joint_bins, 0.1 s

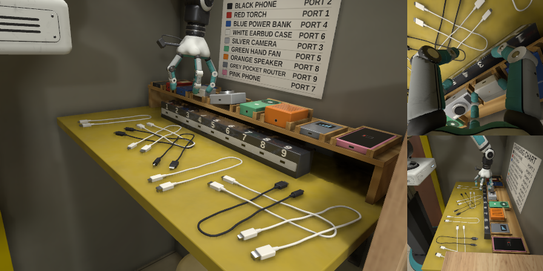R joints -13 40 101 2 44 13, 567 119 145, -9 0 -100, 100 -2 -9, 104, tips 0 -59 146, 57 -19 146, 36 48 146, -36 48 147, -56 -18 146. Torso joints 837. Base. Camera 28 -582 300, 62 71 -34, 77 -64 5

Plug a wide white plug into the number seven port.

128 129 128 128 127 128 144 128 128 128 128 128 128 128 128 128 128 128 128 128 128 128 128 128 128 128
